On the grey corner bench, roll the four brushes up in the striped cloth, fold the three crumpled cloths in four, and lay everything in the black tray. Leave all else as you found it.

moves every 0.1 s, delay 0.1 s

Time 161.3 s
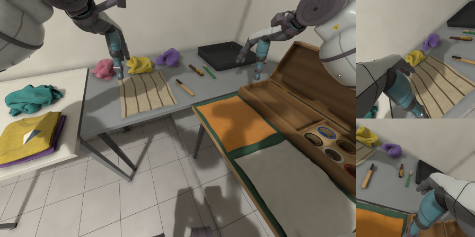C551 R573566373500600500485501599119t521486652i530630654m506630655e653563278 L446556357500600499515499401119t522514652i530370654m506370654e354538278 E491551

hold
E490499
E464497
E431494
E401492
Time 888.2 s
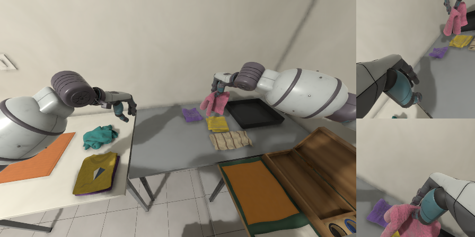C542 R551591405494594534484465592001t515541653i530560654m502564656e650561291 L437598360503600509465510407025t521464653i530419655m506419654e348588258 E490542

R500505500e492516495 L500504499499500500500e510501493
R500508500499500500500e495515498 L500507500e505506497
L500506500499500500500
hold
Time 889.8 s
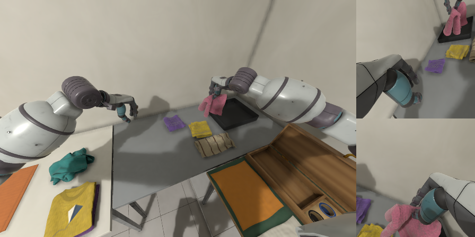C542 R550598410494594533484466593001t514541653i530560654m502565656e647573294 L436604365503600508465509407025t521464653i530419655m506419654e351594260 E490542

B558506434
B551505442
B541504453
B528503466
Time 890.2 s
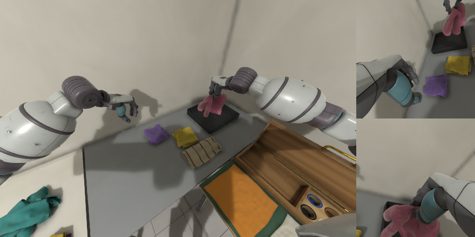C542 R550598410494594533484467593001t515541653i530560654m508566656e647572293 L436604365503600508465508407025t521464653i530419655m506419654e351594259 E490542

B515502482
hold
hold
hold
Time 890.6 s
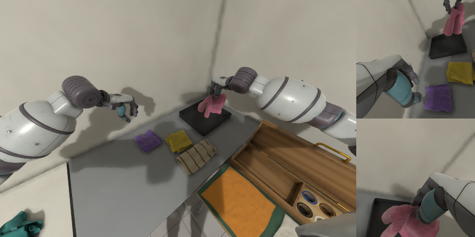C542 R550598410493594533484467593001t515541653i530560654m508566656e646572293 L436604365503600507465508407025t521464653i530419655m506419654e350594259 E490542

hold
hold
hold
hold
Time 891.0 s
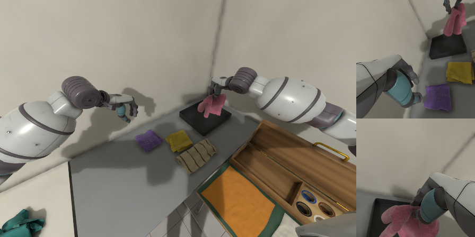C542 R550598410494594533484466593001t515541653i530560654m508566656e646573294 L436604365503600508465509407025t521464653i530419655m506419654e350594260 E490542

hold
hold
hold
hold
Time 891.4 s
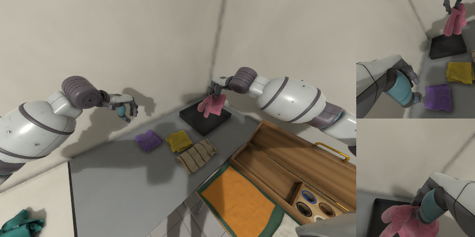C542 R550597410494594533484466593001t515541653i530560654m508566656e646573295 L436604365503600508465509407025t521464653i530419655m506419654e351594260 E490542

hold
hold
hold
hold
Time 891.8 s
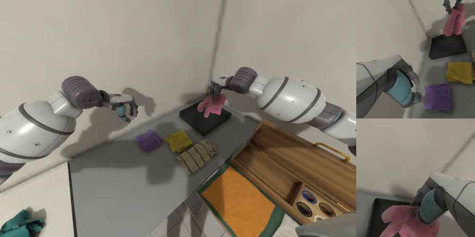C542 R550598410494594533484466593001t515541653i530560654m508566656e646573294 L436604365503600508465509407025t521464653i530419655m506419654e350594260 E490542

hold
hold
hold
hold
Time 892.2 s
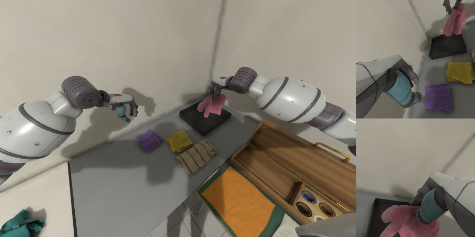C542 R550598410494594533484466593001t515541653i530560654m508566656e646573294 L436604365503600508465509407025t521464653i530419655m506419654e351594260 E490542

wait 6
Re502491501
Re504483501
R500499500e504481501
Re503482501
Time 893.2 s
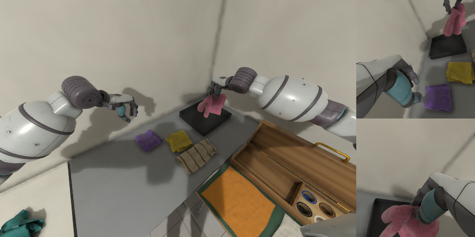C542 R550597410494594533484466593001t515541653i530560654m508566656e647569295 L436604365503600508465509407025t521464653i530419655m506419654e351594260 E490542

Re503483501
Re503483501
R500500500e503482501
Re502483501
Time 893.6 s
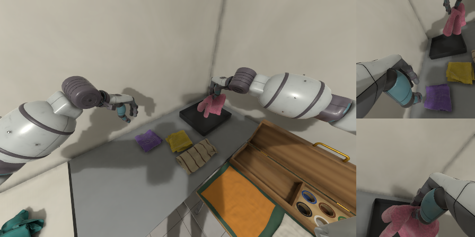C542 R550598410494594533484466593001t515541653i530560654m508566656e649560295 L436604365503600508465509407025t521464653i530419655m506419654e350594260 E490542

Re501485501
Re501485501
Re501485501
Re501485501
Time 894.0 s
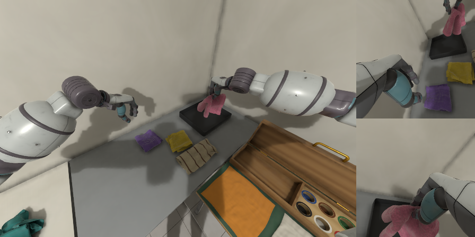C542 R550598410494594533484466593001t515541653i530560654m508566656e649555296 L436604365503600508465509407025t521464653i530419655m506419654e351594260 E490542

Re501485501
Re500485501
Re500485501
hold
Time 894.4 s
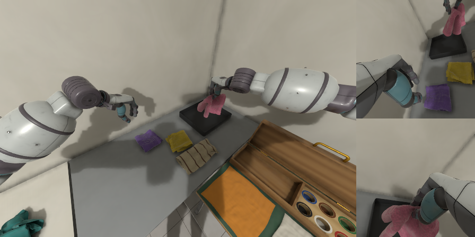C542 R550598410494594533484466593001t515541653i530560654m508566656e649549296 L436604365503600508465509407025t521464653i530419655m506419654e351594260 E490542

hold
hold
hold
R500500500
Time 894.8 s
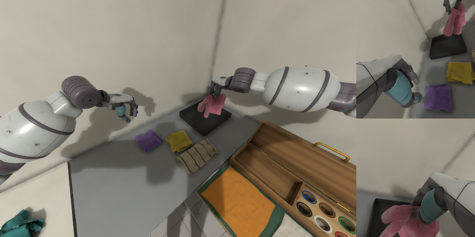C542 R550597410494594533484466593001t515541653i530560654m508566656e649546296 L436604365503600508465509407025t521464653i530419655m506419654e350594260 E490542

hold
hold
hold
hold
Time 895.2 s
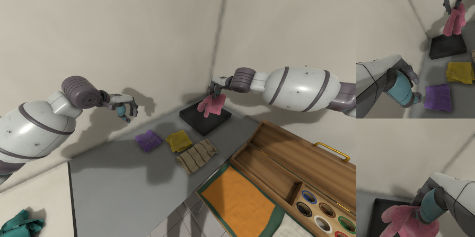C542 R550597410494594533484466593001t515541653i530560654m508566656e649546296 L436604365503600508465509407025t521464653i530419655m506419654e351594260 E490542

R504501505501503500500
R509503511501506500500
R514505517502509499500e495500507
R517506521503511499500e493501509
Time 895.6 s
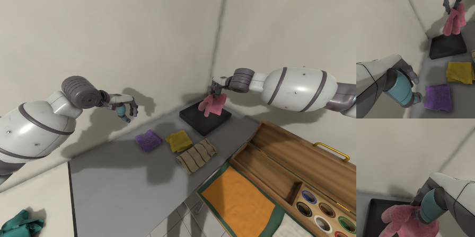C542 R553598413496594534489465593001t515541653i530559654m508566656e649547297 L436604365503600508465509407025t521464653i530419655m506419654e351594260 E490542

R519507524504513499500e492504510
R520509524504514500500e491506511
R520509524504514499500
R520509523503513499500
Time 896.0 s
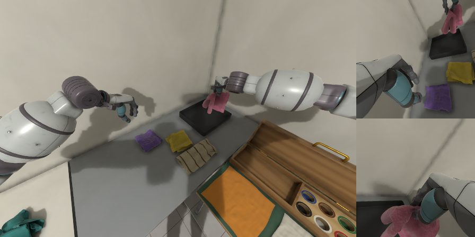C542 R562602424503592539507461592001t514541653i530559654m508566657e645548301 L436604365503600508465509407025t521464653i530419655m506419654e351594260 E490542

R520509523503513499500
R520509523504514499500
R520510522504514499500
R519510522504513499500e486505515
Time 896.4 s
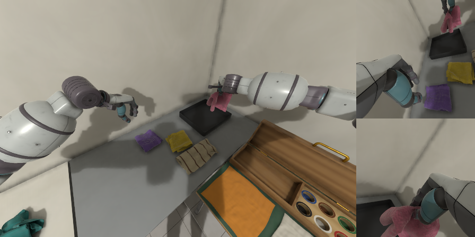C542 R571606434512590542524457587001t513541653i530559654m508566657e641552306 L436604365503600508465509407025t521464653i530419655m506419654e350594260 E490542

R520510523503513499500
R520510523503513498500
R521510524504514498500
R522511524504513497500
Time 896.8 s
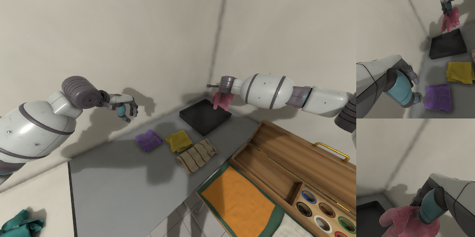C542 R580609443521588543539452579001t513541652i530559654m508566657e635554312 L436604365503600508465509407025t521464653i530419655m506419654e351594260 E490542

R523511525504513497500
R523511526504513497500e477507518
R522513525503513497500e475507519
R521513523503513497500e474509519
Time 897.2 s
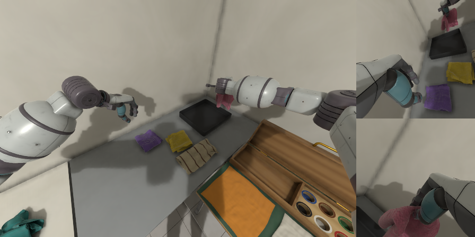C542 R590614454532585542551447568001t512541652i530559653m508566657e626558320 L436604365503600508465509407025t521464653i530419655m506419654e350594260 E490542

R518516519503513497500i498479490e473512518
R515516516504512497500e472512517
R512519512503510497500
R509523508502508498500t513537486
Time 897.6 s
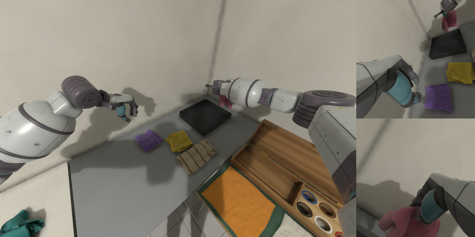C542 R599621462543581539561442554000t512541652i530557653m508566657e613564328 L436603365503600508465509407025t521464653i530419655m506419654e351594260 E490542

R506526505502506498500
R504524504
R502520502501502499500
R502514501
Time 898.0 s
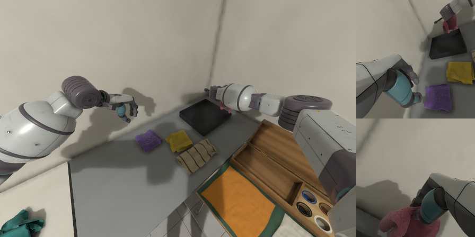C542 R601630464547580537563440550000t512541652i530557653m508566657e607569330 L436604365503600508465509407025t521464653i530419655m506419654e351594260 E490542

R500508500500501500500
R500502500
hold
hold
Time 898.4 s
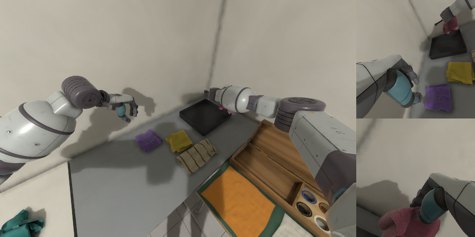C542 R601633464547580537563440549000t511541652i530557653m508566657e605571331 L436604365503600508465509407025t521464653i530419655m506419654e351594260 E490542

hold
hold
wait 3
R499504501
R497508501
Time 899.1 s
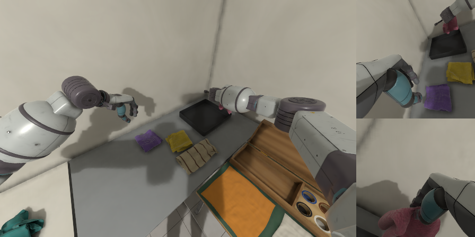C542 R601633464547580537563440549000t511541652i530557653m508566657e605571331 L436604365503600508465509407025t521464653i530419655m506419654e351594260 E490542

R495514501e491504503
R493516500500500499500e490505504
R492516498
R491517495
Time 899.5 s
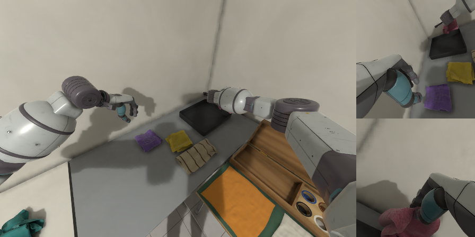C542 R599638465548580537563440549000t511541652i530557653m508566657e602573332 L436604365503600508465509407025t521464653i530419655m506419654e350594260 E490542

R491514494
R490514492
R489514491
R488513492
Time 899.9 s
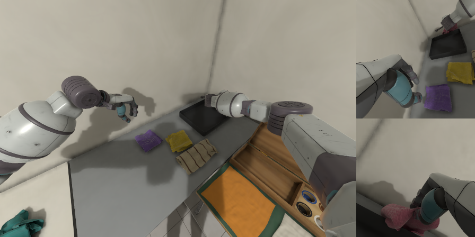C542 R596644462548580537563439549000t511541652i530557653m508566657e600577332 L436604365503600508465509407025t521464653i530419655m506419654e350594260 E490542

R488512492
R488512491
R488511490
R488511491e496503501
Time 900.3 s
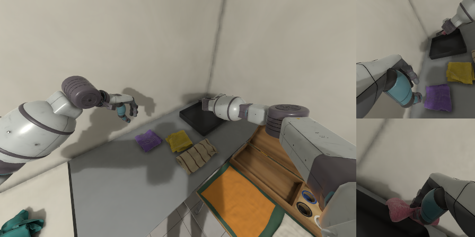C542 R590650458548580537563439549000t511541652i530557653m508566657e599580331 L436604365503600508465509407025t521464653i530419655m506419654e351594260 E490542

R489511491
R488511491
R488512490
R487511491
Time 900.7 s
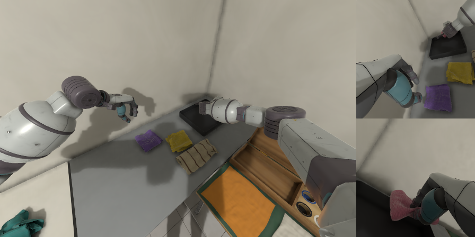C542 R585655454548580537563439549000t511541652i530557653m508566657e598582331 L436604365503600508465509407025t521464653i530419655m506419654e351594260 E490542

R488510491
R487511490
R487511490
R487510490e495503501
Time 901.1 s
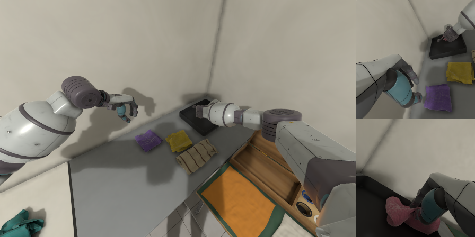C542 R579660450548580537563439549000t511541652i530557653m508566657e596585330 L436604365503600508465509407025t521464653i530419655m506419654e351594260 E490542

R488509490
R488509490499501501500
R487510490
R487509491
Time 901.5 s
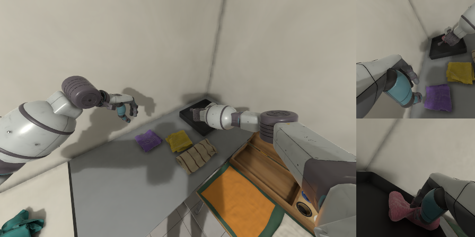C542 R575664446548580536563440549000t511541652i530557653m508566657e595586331 L436604365503600508465509407025t521464653i530419655m506419654e351594260 E490542

R488508491
R490507492
R493505495500500501500
R495503496
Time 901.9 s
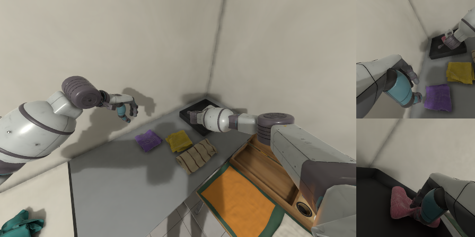C542 R570667442548580536564440549000t511541652i530557653m508566657e593589330 L436604365503600508465509407025t521464653i530419655m506419654e351594260 E490542

R497502498
hold
R500500500
hold
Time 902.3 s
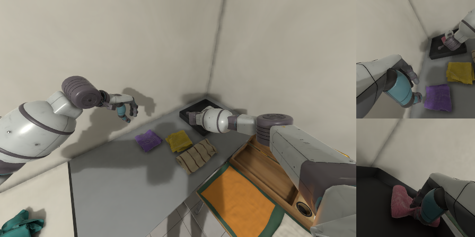C542 R568668441547581536564441549000t511541652i530557653m508566657e593590330 L436604365503600508465509407025t521464653i530419655m506419654e351594260 E490542

hold
Rt513533488i499484492m499485492
Rt511518495i500501499m498498495
Rt510499500i500518501m498514499
Rt510492501i500522501m499517499
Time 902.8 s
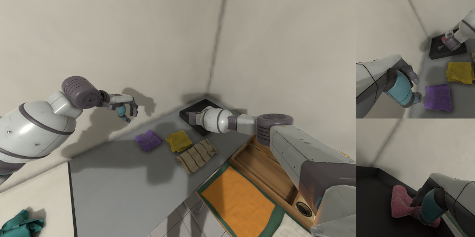C542 R568668441547581536564441549002t512543652i530562654m506569656e593590330 L436604365503600508465509407025t521464653i530419655m506419654e351594260 E490542

Rt510489502i500521500m500512499
Ri500511500m500505499
Rt500498500i500503500m500500499
Ri500499500
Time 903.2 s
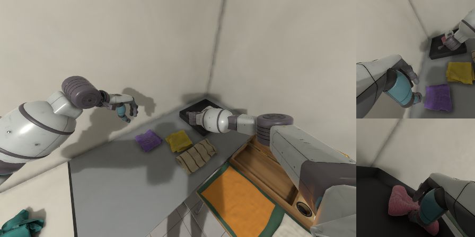C542 R568668441547581536564441549030t523533653i530584654m506583654e593590330 L436604365503600508465509407025t521464653i530419655m506419654e351594260 E490542

Ri500498500
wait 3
R498495499499499501500
R497488497498499502500
R495481496496499504500e513485501
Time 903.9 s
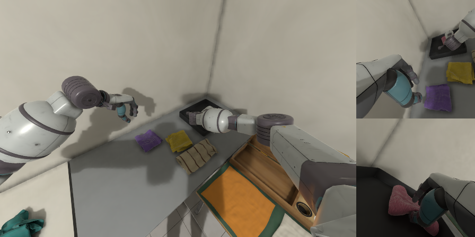C542 R568667441546581536564442550028t522534653i530582654m506583654e595588330 L436604365503600508465509407025t521464653i530419655m506419654e351594260 E490542

R493478494495498505500e516482500
R492476494495494506500e522482497
R492478493494491505500e526482494
R493479493494489505500e527482493
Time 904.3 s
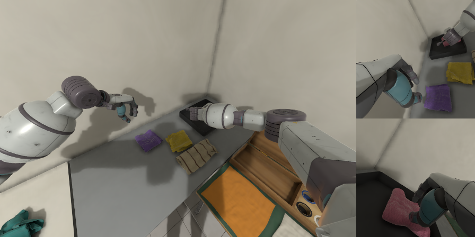C542 R565659439539586533565449556028t522534653i530582654m506583654e601583329 L436604365503600508465509407025t521464653i530419655m506419654e351594260 E490542

R492480492494489505500
R492479493494489506500
R492481492493489506500
R492482492494488505500
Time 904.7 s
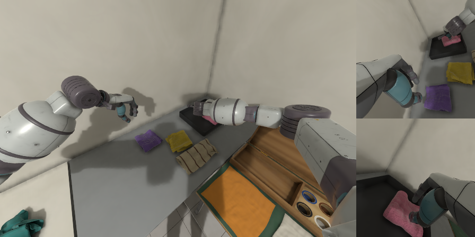C542 R561650435528591530559459570028t522534653i530582654m506583654e611575326 L436603365503600508465509407025t521464653i530419655m506419654e350594260 E490542

R492483493494489505500
R493487493494490505500
R494489494495492504500e513488494
R496492495497494503500e510490495
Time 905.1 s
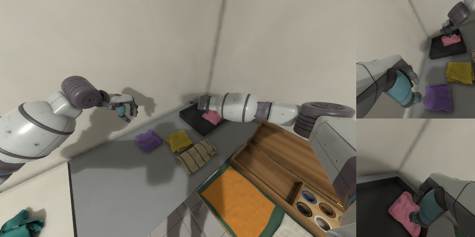C542 R557644432517595525549469582028t522534653i530582654m506583654e619570322 L436604365503600508465509407025t521464653i530419655m506419654e350594260 E490542

R496494497498495503500
hold
hold
R500500500
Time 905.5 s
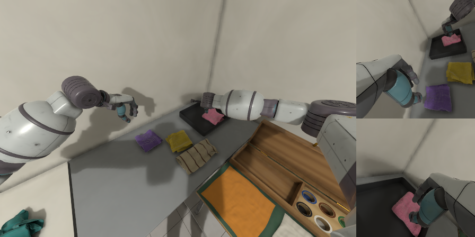C542 R555641430512597523544474586028t522534653i530582654m506583654e622568321 L436604365503600508465509407025t521464653i530419655m506419654e350594260 E490542

hold
Rt500497500i500503500m500502500
R497498498499496500500t500494500i500506500m500506500
R495497495498492499500t500491500i500509500m500509500
R492495492497488499500t500492500i500508500m500508500
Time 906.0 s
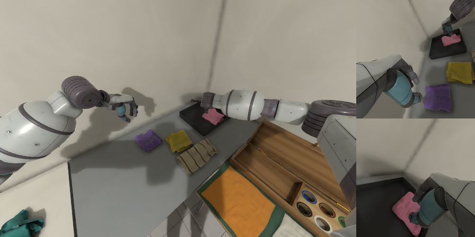C542 R554641429511597523541475588037t521529653i530586654m505587654e624567320 L436604365503600508465509407025t521464653i530419655m506419654e351594260 E490542

R490494491497484500500
R490493490497482500500
R489494489496482500500e513489491
R489496490496482500500e511489492
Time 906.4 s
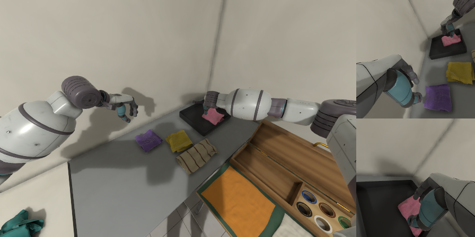C542 R551639426508597521522478595049t521523653i530593654m505593654e628565317 L436604365503600508465509407025t521464653i530419655m506419654e351594260 E490542

R489496491496482500500e510490493
R490497490496482500500e510492493
R489497490496482501500e509492494
R489498490496482501500e507492495
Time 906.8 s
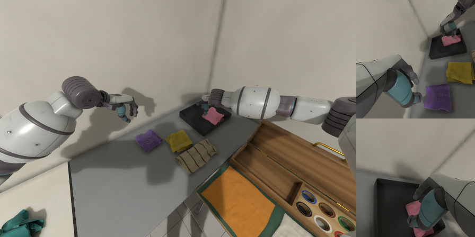C542 R546637421504598517496483599049t521523653i530593654m505593654e632561314 L436604365503600508465509407025t521464653i530419655m506419654e351594260 E490542

R489498490496482500500e505491497
R489499490496482500500
R489499491496482500500
R489499491496482500500
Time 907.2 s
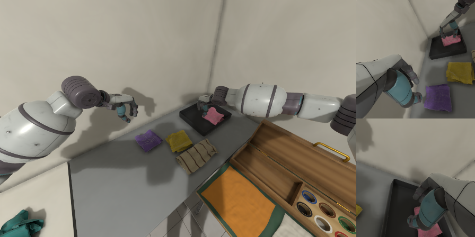C542 R541636417501599512470489595049t521523653i530593654m505593654e634557313 L436604365503600508465509407025t521464653i530419655m506419654e350594260 E490542

R489499491496482500500
R490500491496482500500
R490500491496482500500
R489500491496482500500e495493505
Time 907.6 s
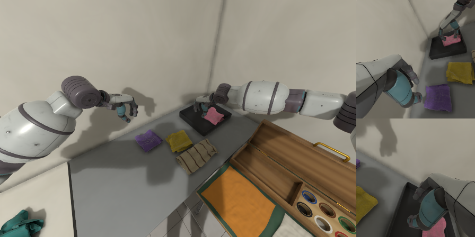C542 R536636413499600507446494584049t521523653i530593654m505593654e634554313 L436603365503600508465509407025t521464653i530419655m506419654e350594260 E490542

R489500491497482500500e495494505
R489500491498482500500
R490502490499482500500
R490503490499482501500
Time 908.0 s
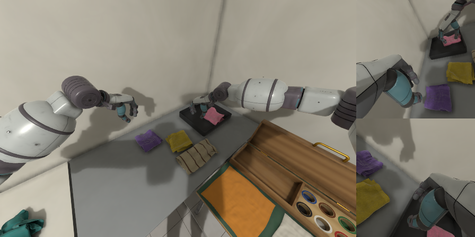C542 R531636408498600502424497564049t521523653i530593654m505593654e632553316 L436604365503600508465509407025t521464653i530419655m506419654e351594260 E490542

R490504490499482500500
R490506490499482500500
R489506491500482500500
R490508490500482500500e491509506
